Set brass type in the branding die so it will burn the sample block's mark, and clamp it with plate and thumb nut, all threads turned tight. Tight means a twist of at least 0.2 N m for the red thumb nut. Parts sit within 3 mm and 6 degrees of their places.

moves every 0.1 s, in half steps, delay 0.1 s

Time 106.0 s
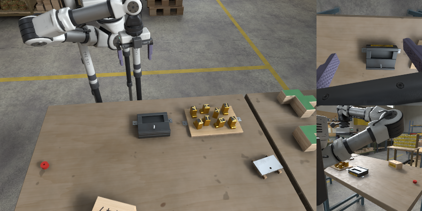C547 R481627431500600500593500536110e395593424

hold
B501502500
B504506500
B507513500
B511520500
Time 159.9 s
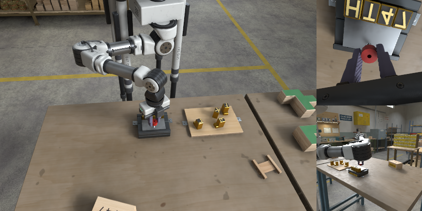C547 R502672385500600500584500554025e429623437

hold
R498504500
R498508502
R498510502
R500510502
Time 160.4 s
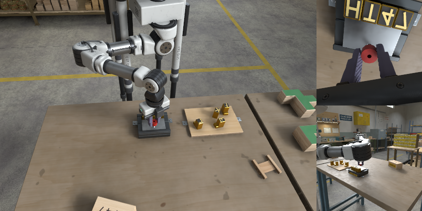C547 R502672386500600500585500553025e429624437

R500512500
R500512500
R500512500
R500512500
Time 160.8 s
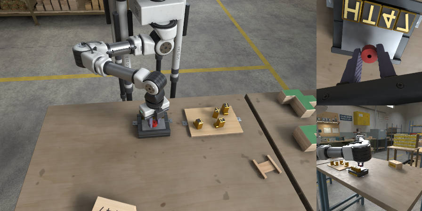C547 R502675386500600500585500553025e429625437

R500510500
hold
R500504500500500500500
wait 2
R500504500500548500500
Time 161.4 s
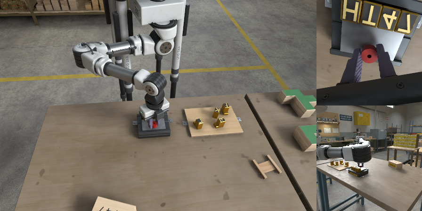C547 R502676386500600500585500553025e428626437

R500502500500596500500
R500502500500622500500
R500502500500624500500
R502502500500624500500
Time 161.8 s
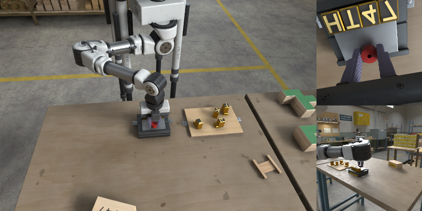C547 R502676386500600500600500502025e429623438

R502502500500622500500
R500502500500622500500
R500502500498624500500
R500502500498624500500e501482504
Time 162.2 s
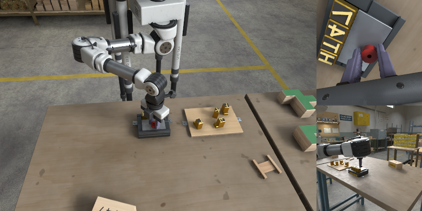C547 R502676386500600500566500425025e429618438

R500502498500622500500
R500502498500622500500
R500502498498624500500
R500502498498624500500
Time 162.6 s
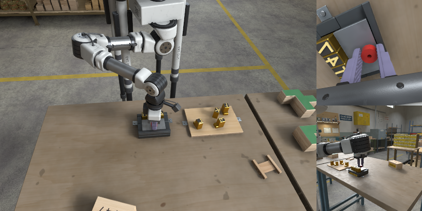C547 R502676385500600500485500401025e430614438

R500502498500622500500
R500502498498622500500
R500502498498622500500
R498502500498622500500
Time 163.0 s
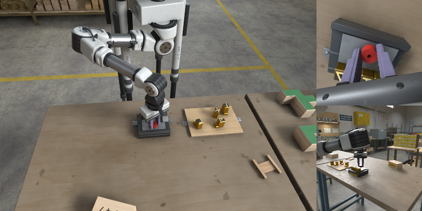C547 R502676385500600500414500448025e431608439

R498502500498622500500
R498502500500622500500e503488504
R498502500500622500500e498506500
R500502500498622500500e500500500
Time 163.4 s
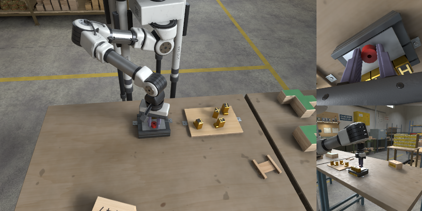C547 R502676385500600500402500522025e432602440

R500502500500624500500e498504500
R500502500500624500500e498508498
R500502500498614500510
R500502500500574500508
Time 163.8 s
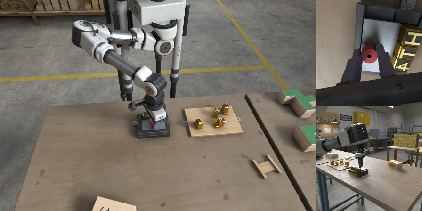C547 R502676385500600500464500593025e432603440

R500502500500530500500
hold
hold
hold
